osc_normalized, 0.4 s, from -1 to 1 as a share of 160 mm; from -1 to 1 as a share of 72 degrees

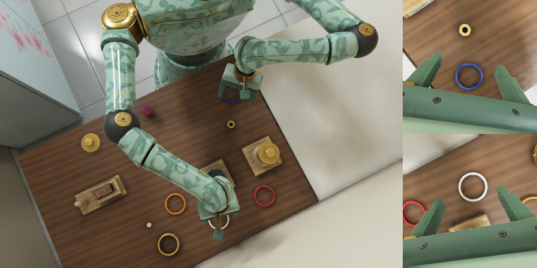R 739 -177 904, 38 -4 -92, -12 -99 0, 86. L 410 6 908, 28 -24 -93, -64 -77 0, 86. Base. Camera 612 -190 1924, -13 5 -99, 36 93 0

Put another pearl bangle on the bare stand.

[0.100, -0.017, -0.181, -0.001, 0.002, -0.038, -0.56, 0.000, 0.000, 0.000, 0.000, 0.000, 0.000, -0.56, 0.000, 0.000, 0.000]
